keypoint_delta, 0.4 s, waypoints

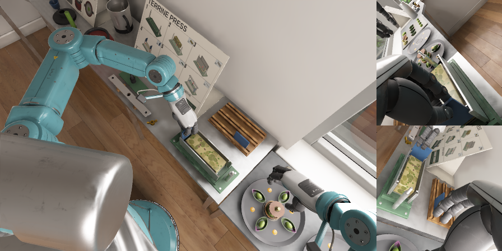R 255 585 92, 0 100 0, -39 0 92, 55, tips 15 12 124, 24 81 125, 6 82 125. L 4 662 307, 5 100 -4, -68 6 73, 0, tips 15 -39 124, 24 -54 125, 6 -53 125. Base. Camera 788, 2 90 44, 100 -2 0

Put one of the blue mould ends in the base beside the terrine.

R500500500502500496498500504t500500500i500501500m500500500 L500511500t501489496i499505498m500506497 B500500500
